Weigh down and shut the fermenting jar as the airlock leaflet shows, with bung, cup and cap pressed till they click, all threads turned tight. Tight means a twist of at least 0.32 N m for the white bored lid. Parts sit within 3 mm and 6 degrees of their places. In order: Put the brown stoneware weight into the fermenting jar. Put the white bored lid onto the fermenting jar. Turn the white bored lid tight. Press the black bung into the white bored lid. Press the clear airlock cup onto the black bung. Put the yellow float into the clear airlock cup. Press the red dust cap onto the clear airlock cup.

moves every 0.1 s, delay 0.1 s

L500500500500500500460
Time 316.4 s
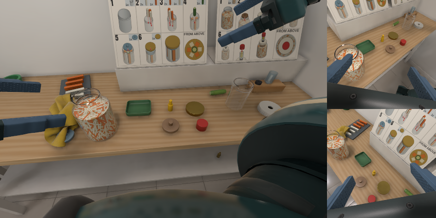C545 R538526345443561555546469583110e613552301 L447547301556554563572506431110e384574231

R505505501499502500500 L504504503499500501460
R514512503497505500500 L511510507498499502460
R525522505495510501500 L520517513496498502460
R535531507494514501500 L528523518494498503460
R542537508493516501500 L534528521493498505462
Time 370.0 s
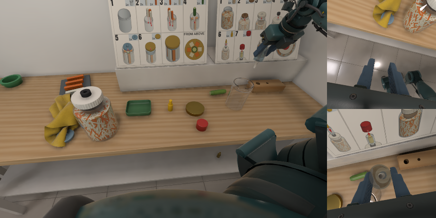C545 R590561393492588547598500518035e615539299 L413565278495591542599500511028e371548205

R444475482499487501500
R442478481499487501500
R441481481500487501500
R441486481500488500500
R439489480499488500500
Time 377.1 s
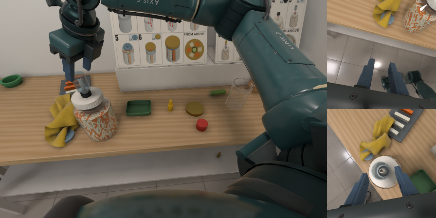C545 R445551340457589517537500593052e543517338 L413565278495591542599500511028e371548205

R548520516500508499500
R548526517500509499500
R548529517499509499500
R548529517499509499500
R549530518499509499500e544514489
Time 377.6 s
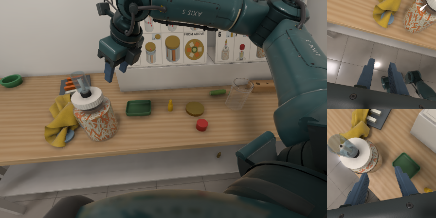C545 R469563348460589523550500586052e568526337 L413565278495591542599500511028e371548204

R549529518499509499500
R548528517499509498500
R547528517500509498500
R545527516500508499500
R542525515500508499500
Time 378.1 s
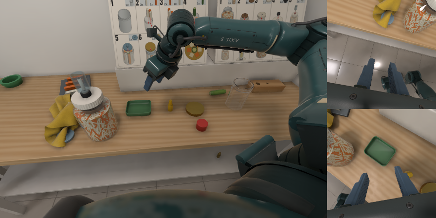C545 R495578357466590528564500577052e590534328 L413565278495591542599500511028e371548204

R534523513499507499500
R526522511499506499500
R517520510500505499500
R509517508500504499500
R503514506500503499500
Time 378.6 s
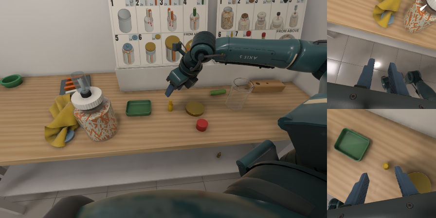C545 R509590363471591531572500569052e597537322 L413565278495591542599500511028e371548204

R499510504500502500500
R499505502
hold
hold
R498511502500500500482
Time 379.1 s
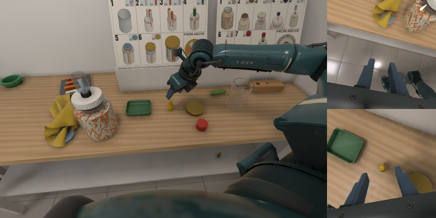C545 R509594365472591531574500567052e596538323 L413565278495591542599500511028e371548204

R496522504
R495523504e493502506
R495517504
R497512504
R498509503
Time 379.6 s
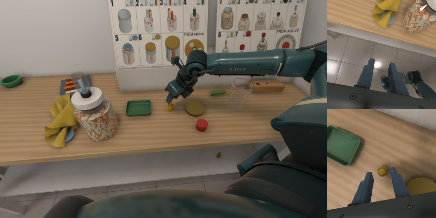C545 R507603367472591531574500567034e593540325 L413566278495591542599500511028e371548204

hold
hold
hold
hold
R500500500500500500466
hold
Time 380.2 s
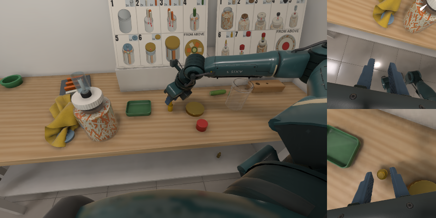C545 R507605367472591531574500567033e593540326 L413566278495591542599500511028e371548204

hold
hold
hold
hold
R500499500
R500494500
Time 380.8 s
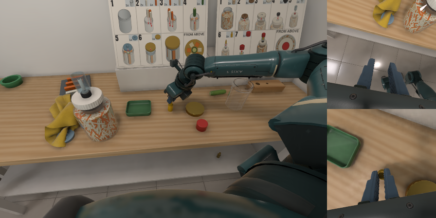C545 R507605367472591531574500567011e593540326 L413566278495591542599500511028e371548204

R499487500
R495477498500499500500
R490468495500498500500
R480459492500495500500
R472455489500493500500
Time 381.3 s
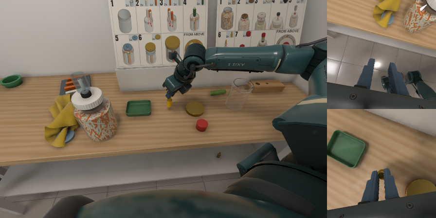C545 R502591365470590530572500570011e591537327 L413566278495591542599500511028e370548204

R468453487500492500500e478483513
R468452487499492500500e475480513
R468452488500493500500e473479512
R467452487500492500500e471479511
R467454487500492500500e471478509
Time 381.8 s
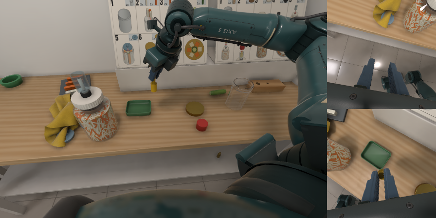C545 R487566359467591526562500578011e577526333 L413565278495591542599501511028e371548205

R466455486500492500500
R464456485500492501500
R462459485500492501500
R459463484500492500500
R456469482500492500500
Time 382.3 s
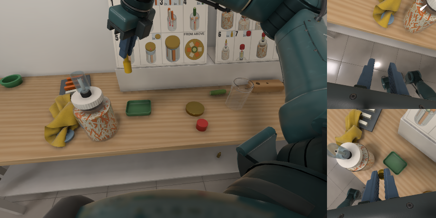C545 R467543351463591521549500587011e557514336 L413565278495591542599501511028e371548205

R456480482500492500500
R460490484500494501500
R466497487500495501500
R470501488500496501500
R476503490500497501500
